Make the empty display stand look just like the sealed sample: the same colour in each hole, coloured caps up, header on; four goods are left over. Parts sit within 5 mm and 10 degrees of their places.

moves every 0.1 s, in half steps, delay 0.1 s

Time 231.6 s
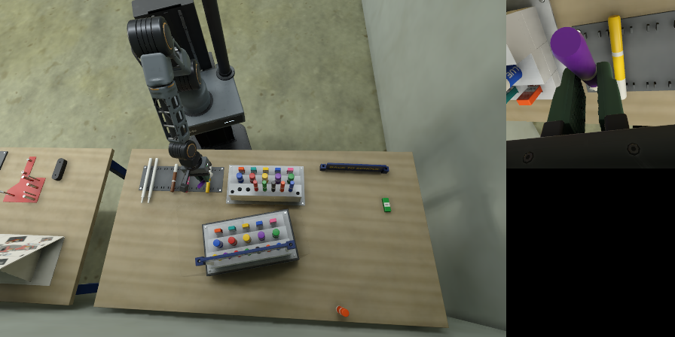C568 R437741338517596480402518504014e423625397

R537466483464506501500
R537462483466506502500
R541462483468506504500
R543462483470506506500
R555464484469508510500
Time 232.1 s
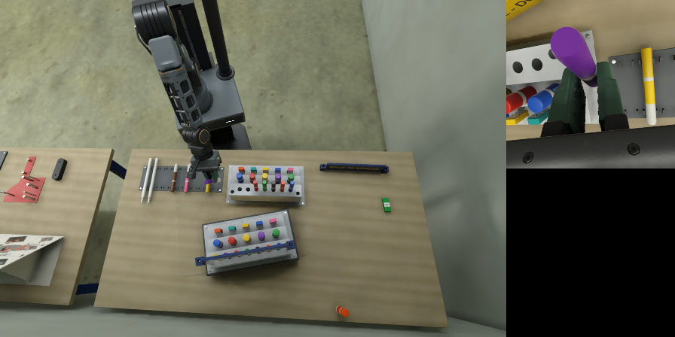C568 R447732333513585449402517504014e426622407

R569468485471512512500
R585480484473514514500
R593490486473514518500
R589500492477512516500
R576504497483512515500
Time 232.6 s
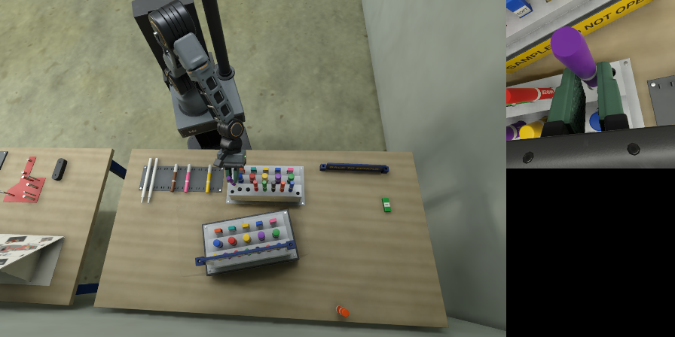C568 R469726329495569427401505512014e437624406

R552518500487508511500
R530532502494504506500
R512528501
hold
R500502500
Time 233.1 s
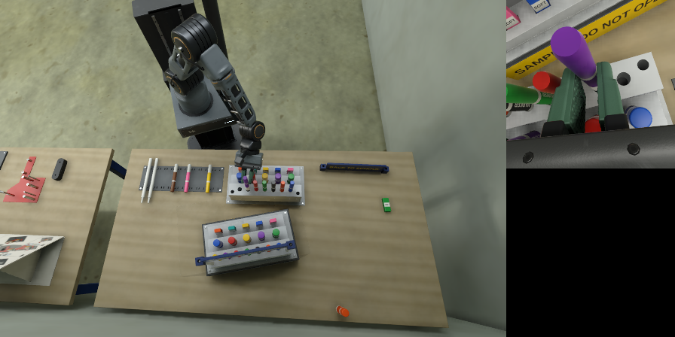C568 R479732329486562423402499517014e450630400

hold
hold
R498502500
R498506500498500500500
R500514498
R500520500
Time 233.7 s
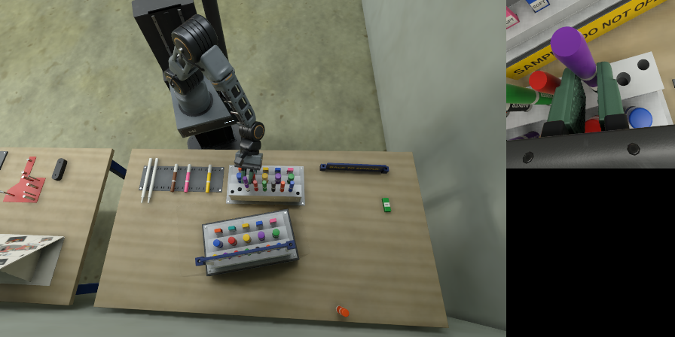C568 R479733329486562423401500517014e451631400

R500522500
R500526500
R500528500
R500530500
R500522500
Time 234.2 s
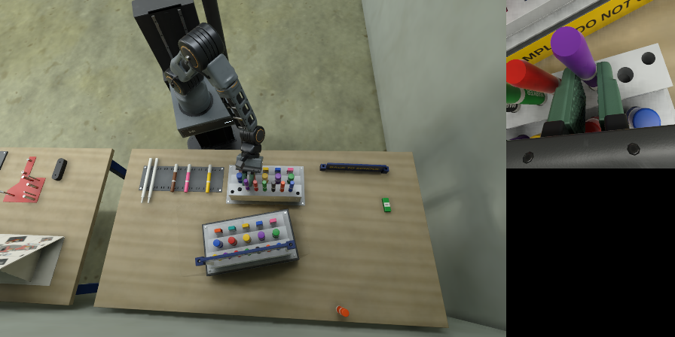C568 R479740329486562422401499517014e455634396

R500514500
hold
hold
R500500500500500500510
R500500500500500500507
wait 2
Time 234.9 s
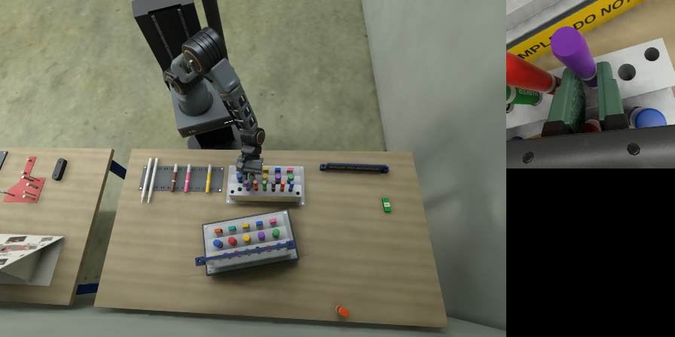C568 R479743329486562422401500517014e457637395

hold
hold
hold
hold
hold
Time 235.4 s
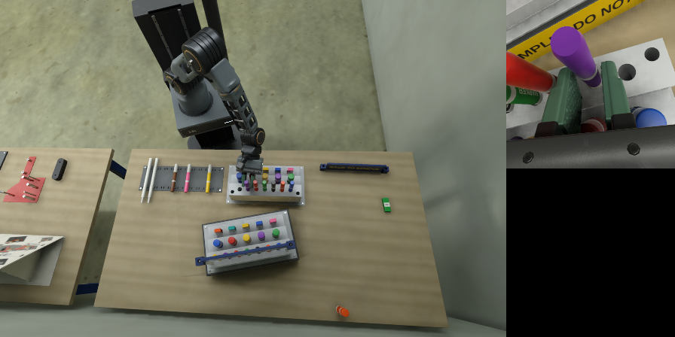C568 R479743329486562422401500517021e457637395

R503484512
R504468522
R502458528500498496500
R494460530504496494500
R478466531513492489500
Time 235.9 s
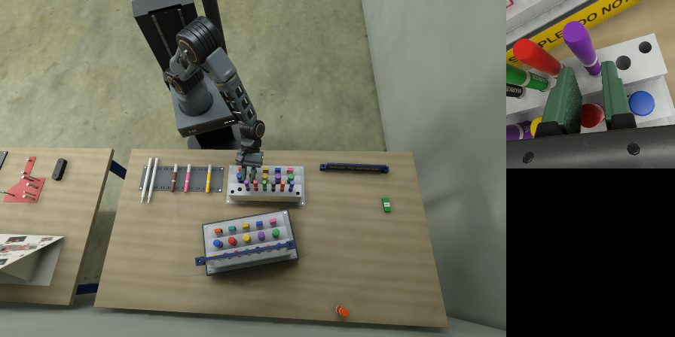C568 R479736334488562423401501516021e453632400

R462476531519488485500
R450492531523486484500
R446506528527486484500
R446518522529488484500
R451526517531490486500
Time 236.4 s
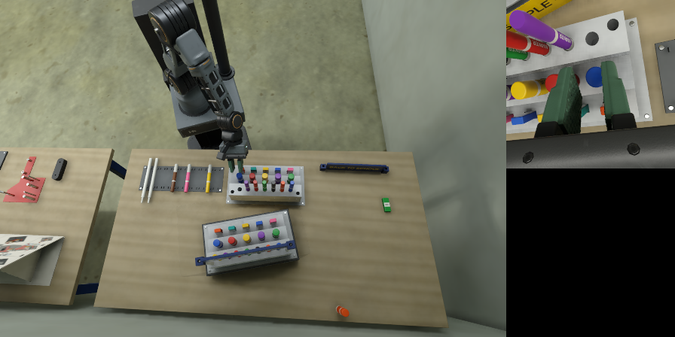C568 R467733342506577437401513506021e437623409

R455530513533492488500
R459532509533492490500
R461534507535492492500
R464532505536492495500
R466528504536494499500
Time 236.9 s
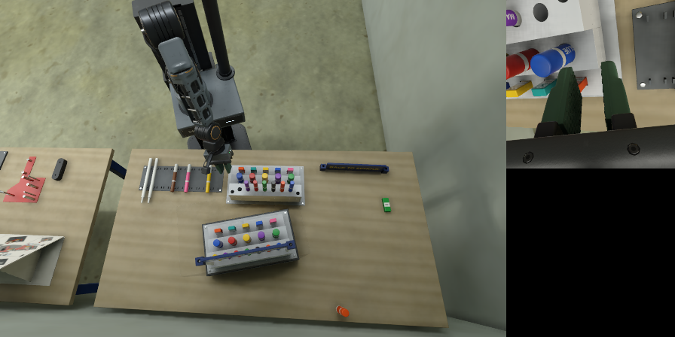C568 R456741345519592465402522503021e430623405

R466526506536494503500
R470522504534494502500
R470518504534496504500
R470516504536496507500
R472512502536496507500
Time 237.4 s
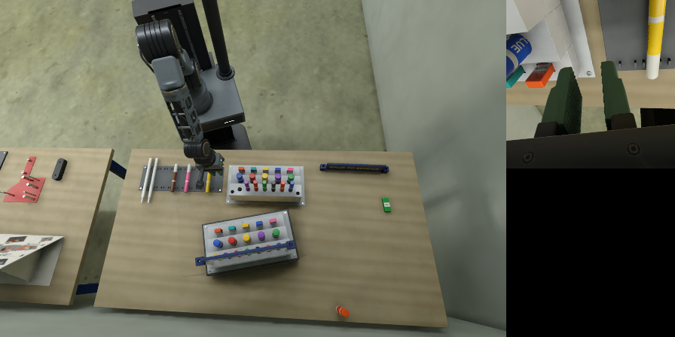C568 R447747347518598499402518505021e428627394

R472510502536496507500
R472510502535496508500
R472510502533496508500
R472508502533496510500
R474506502533496510500
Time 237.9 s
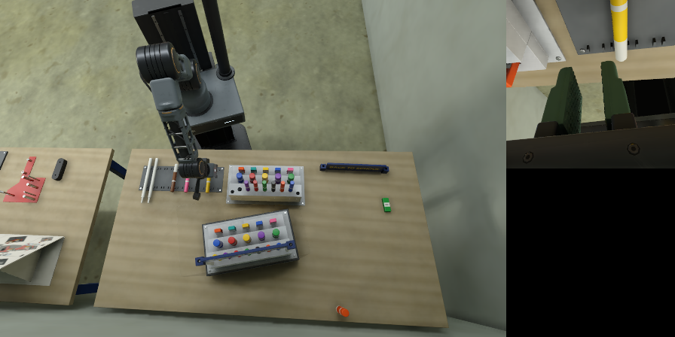C568 R439750347510594532401509506021e427634383

R476506500532498508500
R478508500528498508500
R482512501522496508500
R490522501512498503500
R496530502506500500500
